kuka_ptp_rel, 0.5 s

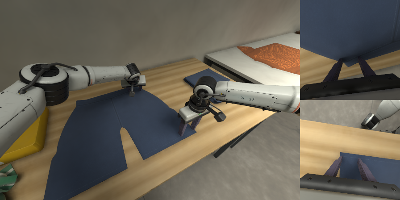R joints 86 33 -101 96 -95 77 -148, 464 -139 816, 0 0 -100, -53 85 0, 61. L joints 86 11 -114 48 -110 51 -113, 736 168 821, 54 14 -83, -24 97 0, 62. Torso joints 341. Base. Head 6 45. Camera 151 8 1313, 71 7 -70, 10 -100 0

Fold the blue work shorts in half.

R: PTP_REL {A1 -0.46, A2 0.01, A3 -0.19, A4 -0.32, A5 -0.34, A6 -0.42, A7 -0.24}
L: PTP_REL {A1 -0.21, A2 -0.11, A3 -0.03, A4 -0.33, A5 0.03, A6 -0.16, A7 -0.14}
